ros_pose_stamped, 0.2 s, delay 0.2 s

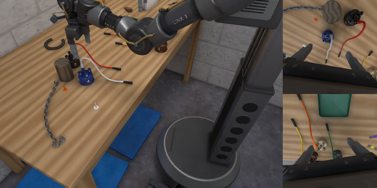R 492 -397 167, 0 0 -100, 0 -100 0, 110. L 638 109 183, 0 0 -100, 0 -100 0, 110. Base. Camera 196 810 725, 17 -67 -73, -97 -25 0
right_pose: {position: {x: 0.4923, y: -0.3975, z: 0.1674}, orientation: {x: -1.000, y: 0.000, z: 0.000, w: 0.000}}
right_gripper: {position: 0.1100}
left_pose: {position: {x: 0.6381, y: 0.1086, z: 0.1834}, orientation: {x: -1.000, y: 0.000, z: 0.001, w: 0.001}}
left_gripper: {position: 0.1100}
base: {forward: 0.0000, left: 0.0000, turn_left: 0.000}

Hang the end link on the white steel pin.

right_pose: {position: {x: 0.4922, y: -0.3980, z: 0.1673}, orientation: {x: -1.000, y: 0.000, z: 0.000, w: 0.000}}
left_pose: {position: {x: 0.6380, y: 0.1081, z: 0.1837}, orientation: {x: -1.000, y: 0.000, z: 0.000, w: 0.000}}
base: {forward: -0.0004, left: 0.0000, turn_left: -0.004}
